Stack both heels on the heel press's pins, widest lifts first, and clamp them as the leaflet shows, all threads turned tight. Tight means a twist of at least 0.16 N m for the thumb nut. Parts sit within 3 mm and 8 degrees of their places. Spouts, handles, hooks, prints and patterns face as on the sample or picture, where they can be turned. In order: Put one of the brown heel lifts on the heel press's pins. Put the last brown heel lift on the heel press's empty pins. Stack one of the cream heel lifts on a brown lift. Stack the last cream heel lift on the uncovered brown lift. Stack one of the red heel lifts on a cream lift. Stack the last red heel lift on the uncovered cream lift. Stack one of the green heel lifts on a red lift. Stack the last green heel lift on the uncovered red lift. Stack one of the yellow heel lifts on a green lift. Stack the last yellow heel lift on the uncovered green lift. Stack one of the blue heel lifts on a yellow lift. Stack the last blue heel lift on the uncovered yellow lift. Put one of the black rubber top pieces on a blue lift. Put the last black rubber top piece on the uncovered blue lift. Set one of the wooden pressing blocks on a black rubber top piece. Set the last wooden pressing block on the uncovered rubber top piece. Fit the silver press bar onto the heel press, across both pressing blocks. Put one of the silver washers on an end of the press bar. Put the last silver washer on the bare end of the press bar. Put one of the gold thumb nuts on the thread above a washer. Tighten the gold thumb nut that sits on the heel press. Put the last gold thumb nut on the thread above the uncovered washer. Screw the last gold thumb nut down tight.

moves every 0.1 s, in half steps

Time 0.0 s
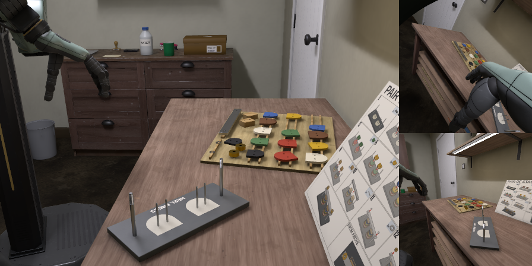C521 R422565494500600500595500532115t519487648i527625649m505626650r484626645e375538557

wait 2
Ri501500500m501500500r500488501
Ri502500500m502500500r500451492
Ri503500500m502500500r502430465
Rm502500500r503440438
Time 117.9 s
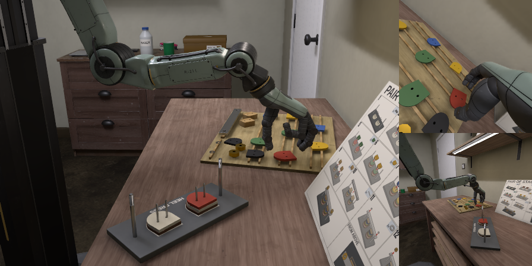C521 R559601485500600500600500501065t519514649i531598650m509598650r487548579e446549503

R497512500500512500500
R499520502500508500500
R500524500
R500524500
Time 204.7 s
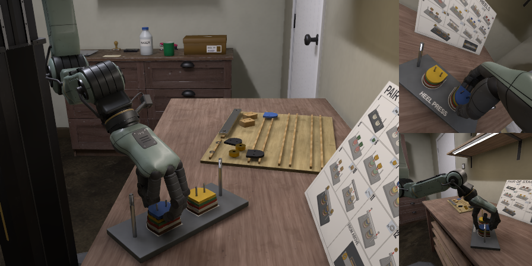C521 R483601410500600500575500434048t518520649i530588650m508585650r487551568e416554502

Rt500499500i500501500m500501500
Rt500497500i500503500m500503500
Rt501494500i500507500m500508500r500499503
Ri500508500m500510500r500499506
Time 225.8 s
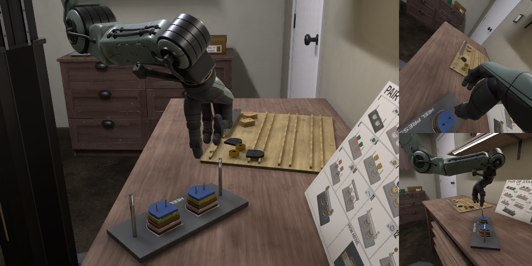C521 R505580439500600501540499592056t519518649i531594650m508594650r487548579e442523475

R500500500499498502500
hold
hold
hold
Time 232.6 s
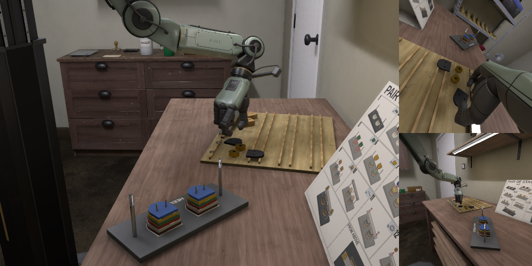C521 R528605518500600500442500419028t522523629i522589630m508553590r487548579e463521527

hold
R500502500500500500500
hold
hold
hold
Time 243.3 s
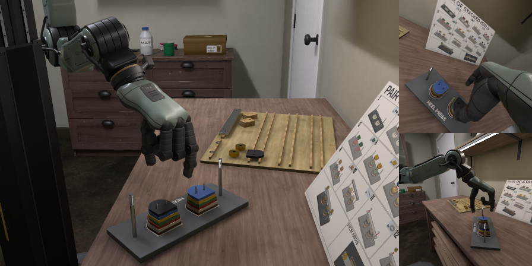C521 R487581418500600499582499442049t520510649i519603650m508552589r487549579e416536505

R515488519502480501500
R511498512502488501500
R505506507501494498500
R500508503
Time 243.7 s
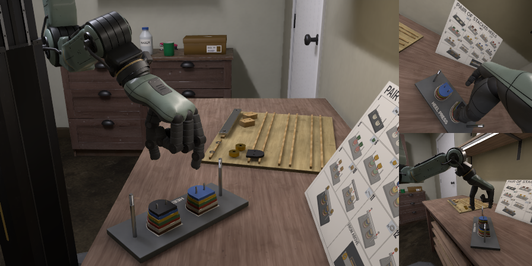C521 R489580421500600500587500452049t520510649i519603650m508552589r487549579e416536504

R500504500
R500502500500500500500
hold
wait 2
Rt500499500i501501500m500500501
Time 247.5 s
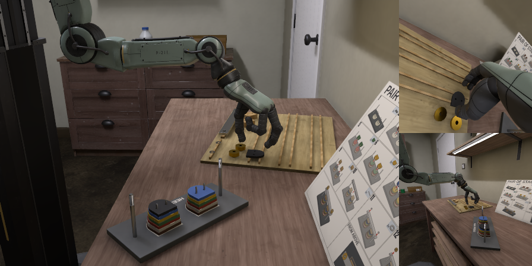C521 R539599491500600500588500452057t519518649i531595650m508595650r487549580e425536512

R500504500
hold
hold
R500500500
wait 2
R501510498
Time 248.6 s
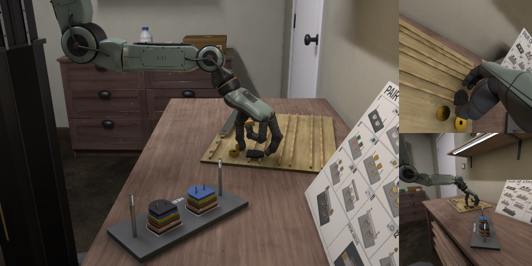C521 R540605491500600500588500452057t519518649i531595650m508595650r487549580e426535512

R500518500
R499510502
R500504500
hold
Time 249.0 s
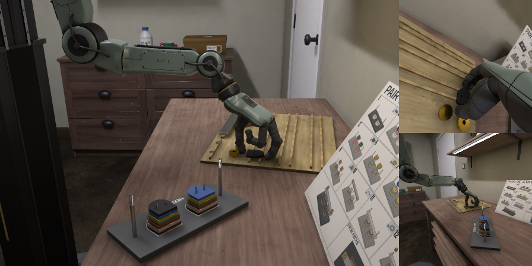C521 R540608491500600500588500452057t519518649i531595650m508595650r487549580e427535512

hold
Rt500502500i500498500m500498500
Rt500505500i500495500m500495500
hold
Rt500505500i500495500m500495500
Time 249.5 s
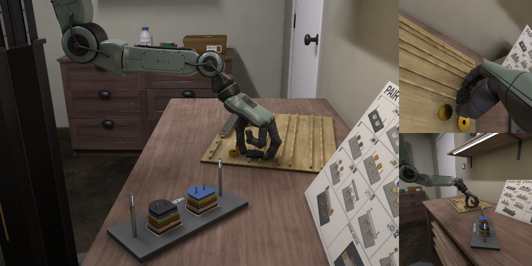C521 R540608491500600500588500452049t519522649i531590650m508590650r487549580e427535512

Rt500504500i500495500m500495500
Rt500504500i500495500m500495500
Rt500499500i500495500m500501500
Ri500495500m500501500
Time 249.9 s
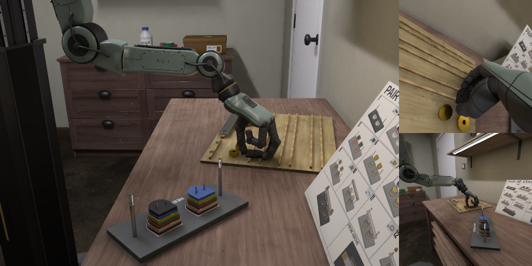C521 R540608491500600500588500452045t519523649i531585650m508588650r487549580e427535512

Rt500504499i500499500m500498499
Rt501510498i500499499m500495499r500500497
Rt501514498i499498499m500494499r500500496
Rt501511498i499496499
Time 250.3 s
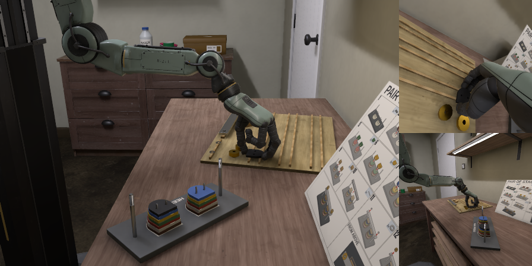C521 R540608491500600500588500452041t520526648i531586650m508587650r487549577e427535512

Rr500500497
Ri500495499m500494498r500500497
Rr500500497
Rr500500497
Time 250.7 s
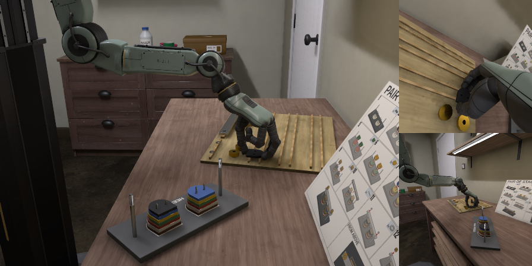C521 R540608491500600500588500452041t520526648i531585650m508586649r487549573e427535512

Rt500509499m500495499r500501497
R500496500
R500486500r500501497
R498474499500498500500
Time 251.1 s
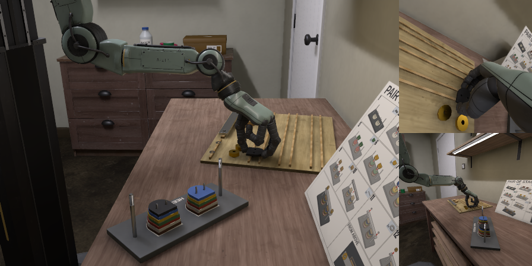C521 R540607491500600500588500452041t520526649i531585649m508586650r487550570e426535512

R494470498500494500500
R486472495500490500500r500501498
R478476492500484500500
R472478486500476500500
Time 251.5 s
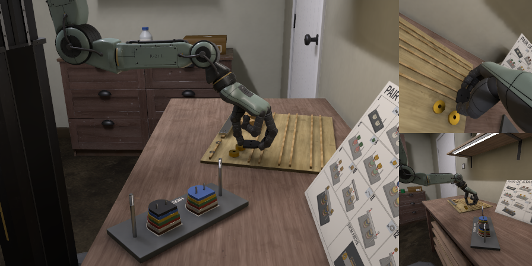C521 R536600489500600500592500462041t520526649i531585649m508586650r487551567e422536512

R463482484500470500500
R459484480498466499500
R459486477498464499500
R460488476499462502500
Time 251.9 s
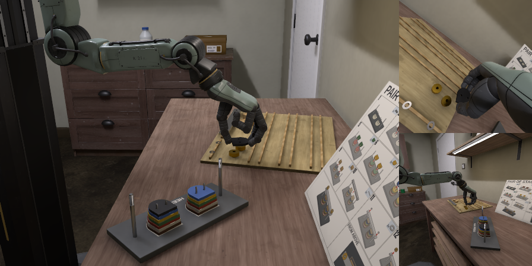C521 R527596485501600499599499488041t520526649i531585649m508586650r487551567e415537512

R459490474499462502500
R463490473498462499500
R463492473499464502500
R463490470499464502500
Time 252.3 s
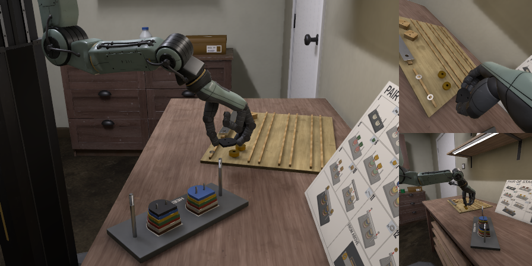C521 R518594479502600499599498517041t520526649i531585649m508586650r487551567e413537512

R464490468497462500500
R464492466499462502500
R466494463499464502500
R466494460499464502500
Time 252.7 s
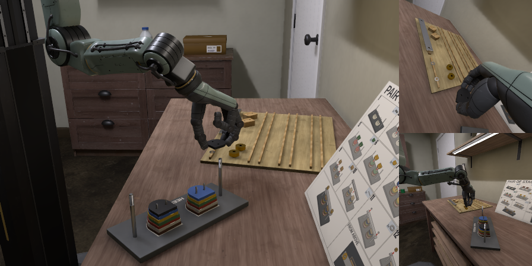C521 R511592471504600498590498544041t520526649i531585649m508586650r487551567e416537509

R467494455497464503500
R470492452497462503500
R473492449497462503500
R475494446497464503500
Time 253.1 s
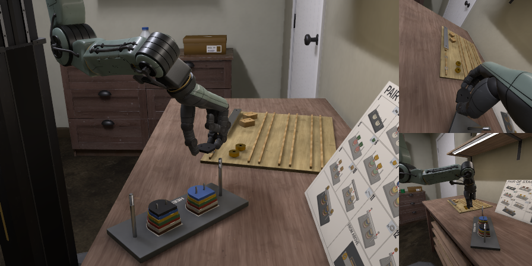C521 R504590460504600497573499568041t520526649i531585649m508586650r487551567e423535501

R478494443497464503500
R480494440496462502500
R485494441496462502500
R489496443497464503500
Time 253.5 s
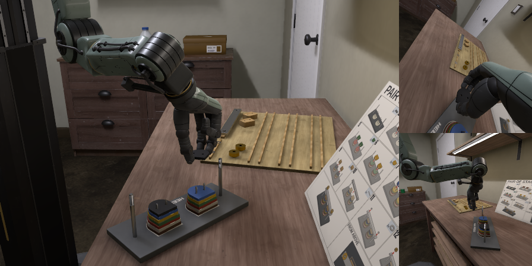C521 R500589447506600496551500586041t520526649i531585649m508586650r487551567e431532489

R494498447496464505500
R498498451496464502500
R498500456496464502500
R499502462497464503500
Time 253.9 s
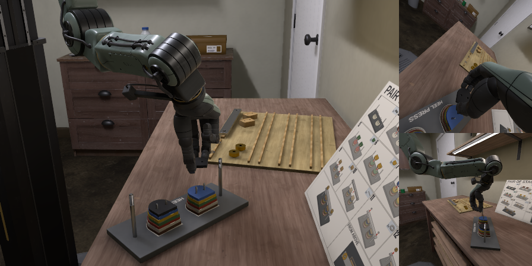C521 R499589437506600496524503597041t520526649i531585649m508586650r487551567e439525476

R501502466497464503500
R502502470496464502500
R503504476496464502500
R503504479496462502500
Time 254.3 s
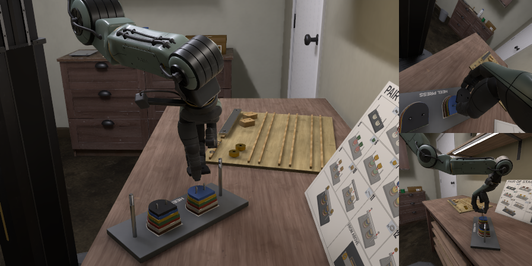C521 R500590430506600495496505600041t520526649i531585649m508586650r487551567e448518468

R503504481497462503500t499509498m500494498r499501500
R503506484497464503500
R502508489497466503500
R501508490497466503500
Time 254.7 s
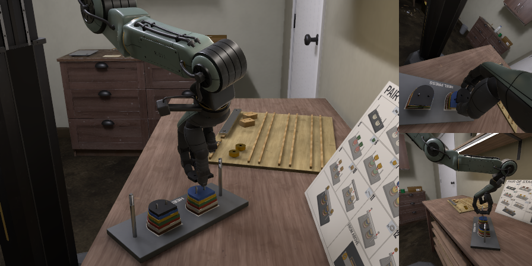C521 R500591427506600495471506596041t519525648i531584649m508586649r486552567e455512464

R501506493496472502500
R501506498497478500500
R500506500499484502500
R498502499499490502500
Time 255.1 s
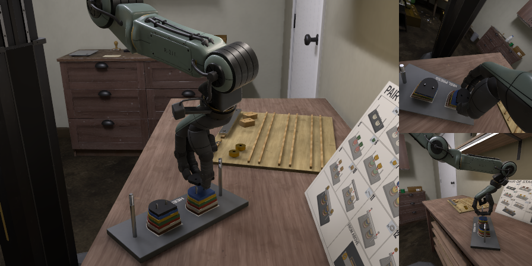C521 R500593426506600495453507588041t519525648i531584649m508586649r486552567e459509463

R500502500
R500502500500498500500
R500500500
hold
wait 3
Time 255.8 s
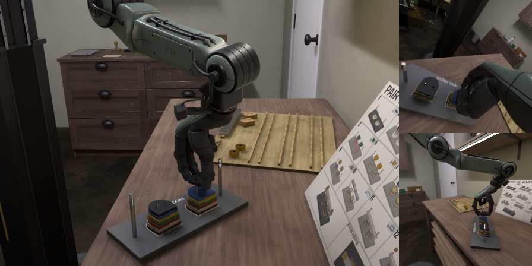C521 R500593426506600495452507587041t519525648i531584649m508586649r486552567e459509463

R499504502
R499508504500502500500
R499510504
R499512502
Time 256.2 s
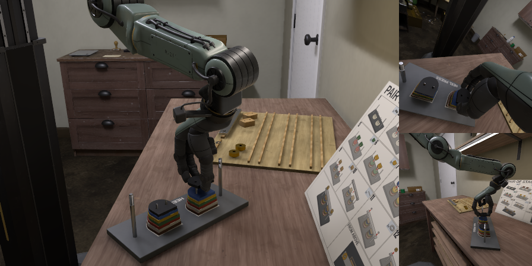C521 R500595427506600495453507588041t519525648i531584649m508586649r486552567e459509463

R500512500
R500512500
R500514500
R500514500t501509499i499497500
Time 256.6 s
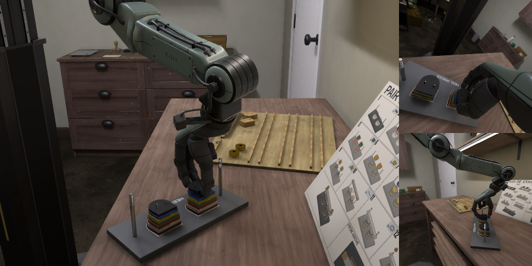C521 R500598427506600495453507588041t519525648i531584649m508586649r486552567e460507462

R500508500
hold
hold
Rt501507499m500496499
Rt500502500i500499500m500499500
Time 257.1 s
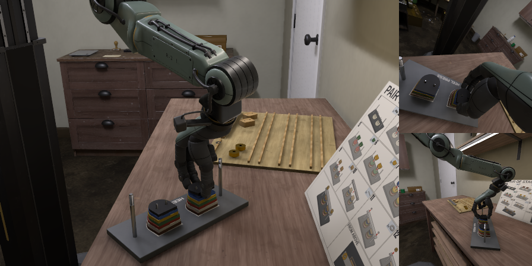C521 R500599427506600495453507588041t519525648i530585650m508586649r486552567e461507462

Rt500499500i500501500m500501500
hold
Ri500501500m500501500
Rt500499500i500501500m500501500
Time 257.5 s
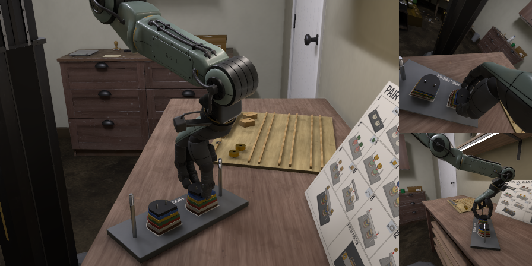C521 R500599427506600495453507588044t519523649i530586650m508588649r486552567e461507462

Rt500497500i500503500m500503500
Rt500494500i500507500m500506500r500498503
Rt501496500r501497507
Rm500503500r501497508
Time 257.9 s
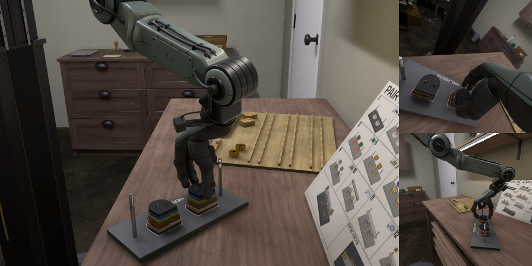C521 R500599427506600495453507588055t519519649i530592650m508593649r486550570e461507462

R500498500r501498507
R500488500r500500505
R500480500500502500500r500500504
R500480503500508500500t500501500
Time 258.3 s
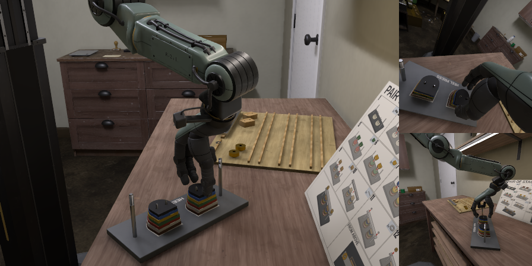C521 R500596427506600495453507588056t520518649i530593650m508594649r487548578e459508463

R502482504501514498500
R504484511501522498500
R504486517501528498500
R507488525503532500500
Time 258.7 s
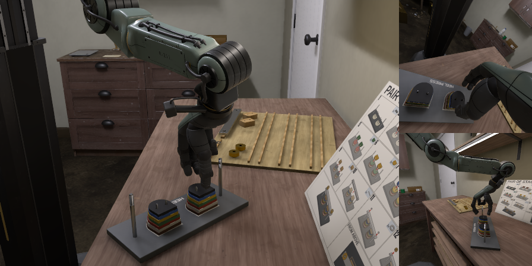C521 R501593429506600494468507595055t520519649i530593650m508594649r487548579e455512465

R511488530504534498500
R512490535503536497500
R514492539503538497500
R513494543504536498500
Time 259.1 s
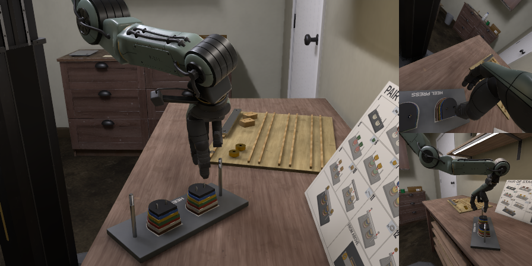C521 R504590437505600495496506600055t520519649i530593650m508594649r487548579e449519472

R513494546504536498500
R516496549503536497500
R518498550501536498500
R518500553503536500500
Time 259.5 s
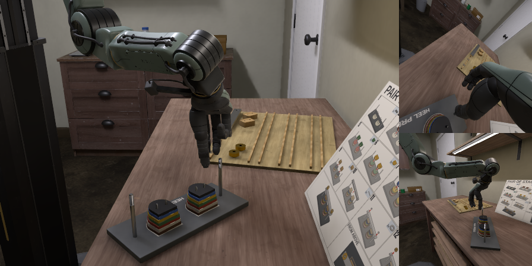C521 R507589447504600495524504597055t520519649i530593650m508594649r487548579e442526481

R516500554504536498500
R518500555503536497500
R519500557503536497500
R520502560503538497500
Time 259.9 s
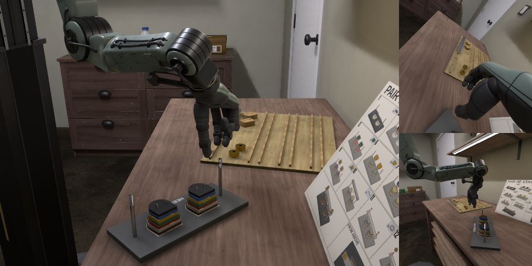C521 R511589460504600496550502586055t520519649i530593650m508594649r487548579e435531491

R518502561503538497500
R520502562504536498500
R520502562503536500500
R521504564501536498500
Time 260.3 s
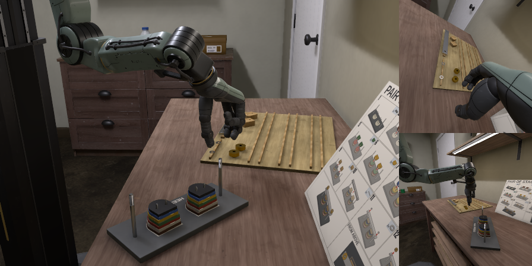C521 R515589474503600497573500568055t520519649i530593650m508594649r487548579e426535502

R521504564503536497500
R521502564503536497500
R521502564501536498500
R521502564501536498500
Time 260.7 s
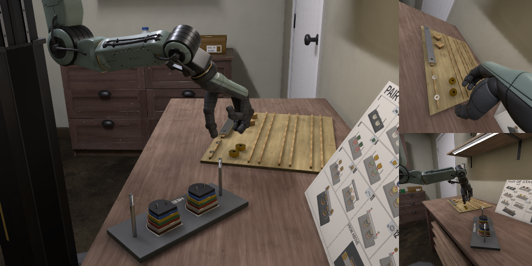C521 R520590488502600497589499545055t520519649i530593650m508594649r487548579e417537510

R520502565501536498500
R521502567501536498500
R523502565503536497500
R520502562503536497500
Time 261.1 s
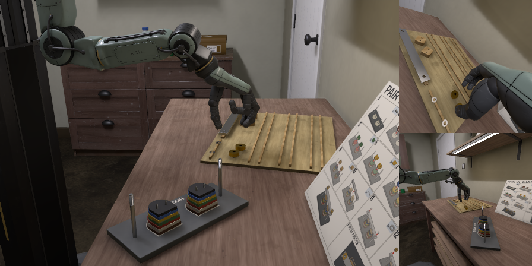C521 R525590503502600497598498518055t520519649i530593650m508594649r487548579e411537514

R518502561503536500500
R520502560503536500500
R520502560503534500500
R520502560503534500500
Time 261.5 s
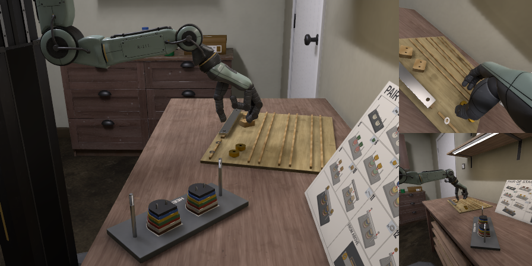C521 R529591517501600498600498491055t520519649i530593650m508594649r487548579e412537514

R521502561501536498500
R520502560501538498500
R519502557503538500500
R521502555503536500500
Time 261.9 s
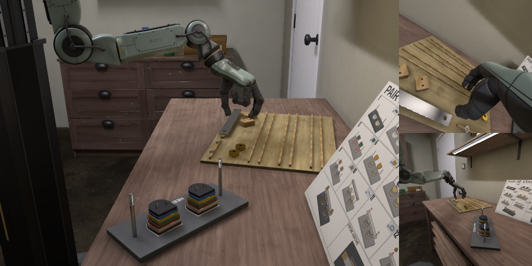C521 R533591530502600498593498462055t520519649i530593650m508594649r487548579e419536516

R519504554502536501500
R518506553502536501500
R516506551502536501500
R515506547502538501500
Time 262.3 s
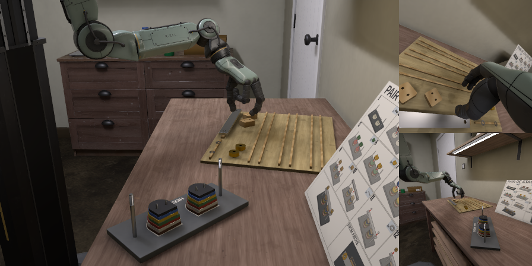C521 R537593542501600499578499438055t520519649i530593650m508594649r487548579e431534523

R514506544502536501500
R514508542502536501500
R514510539502536501500
R514514533500536500500
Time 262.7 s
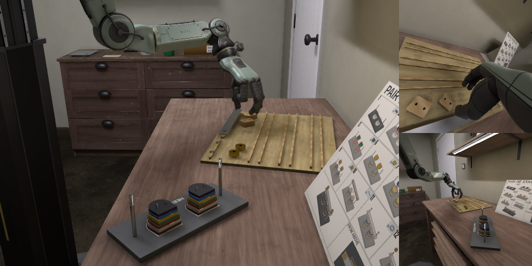C521 R540595551500600500558500418055t520519649i530593650m508594649r487548579e444529533

R510516528500534500500
R506514521502530501500
R504512514502524501500
R503510508500516500500
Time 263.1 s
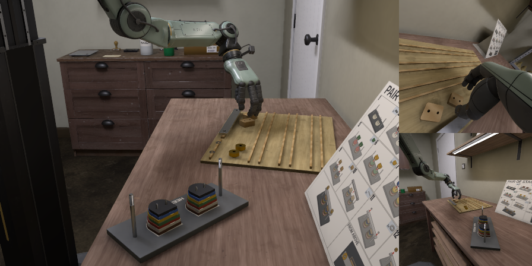C521 R542598556500600500537500407055t520519649i530593650m508594649r487548579e454523540

R500508503500510500500
R500506500500506500500
hold
hold
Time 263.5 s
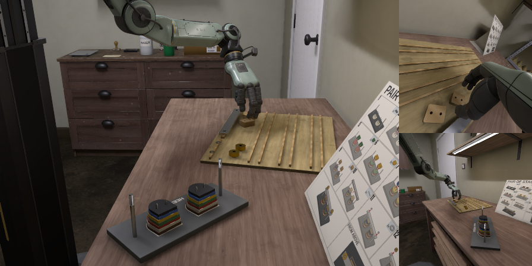C521 R542599557500600499532499405055t520519649i530593650m508594649r487548579e456521542

R500500500502502501500
hold
R500500500500500500500
hold
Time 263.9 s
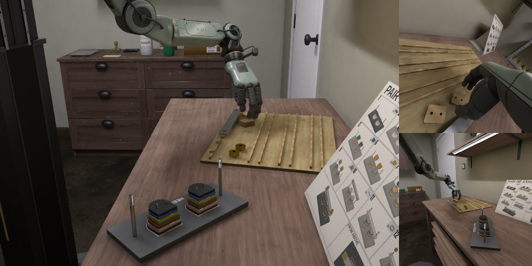C521 R542599557500600500531500405055t520519649i530593650m508594649r487548579e457521542

hold
R498510499t500501500i500499500
R498522499t500505500i500495500m500496500
R500528497
